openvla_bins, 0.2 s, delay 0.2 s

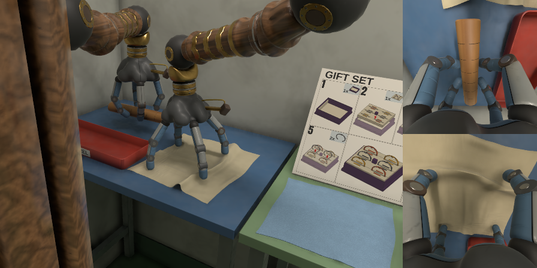R -32 61 927, 5 93 37, -93 18 -31, 194, tips 0 -105 179, 105 0 179, 1 109 177, -111 -2 177. L -203 -72 1090, -5 91 42, 30 41 -86, 56, tips 0 39 178, 38 -4 178, 3 -37 178, -38 3 178. Base. Camera 466, 6 -91 -41

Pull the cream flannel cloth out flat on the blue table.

128 129 126 128 128 128 228 128 128 128 128 128 128 128 127 128 129 129 128 128 128 128 128 128 128 54 128 128 128 128 128 128 128 128 128 128 128 128 128 128 128
